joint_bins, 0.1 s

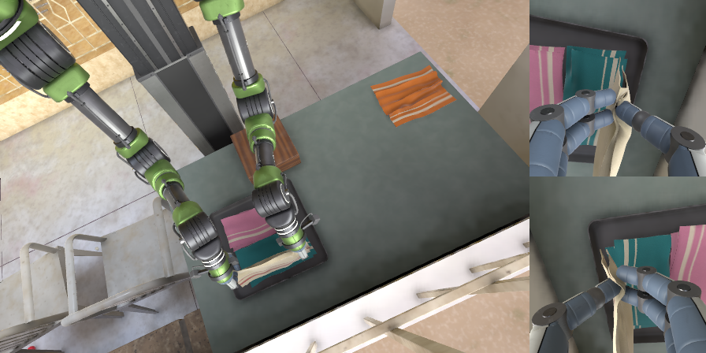R joints -17 16 93 -15 -69 -159, 620 -85 170, 6 0 -100, -100 6 -6, 0, tips 0 -5 141, 12 7 144, -12 7 145. L joints -13 16 93 -13 -68 -163, 629 121 170, 6 1 -100, 100 7 6, 0, tips 0 7 141, 12 -10 144, -12 -10 145. Torso joints 720. Base. Camera 813 139 1081, -43 -2 -90, 39 90 -20

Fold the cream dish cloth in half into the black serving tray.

128 128 124 125 136 130 0 128 128 128 128 128 128 128 128 128 128 128 126 126 136 130 0 128 128 128 128 128 128 128 128 128 128 128 128 128
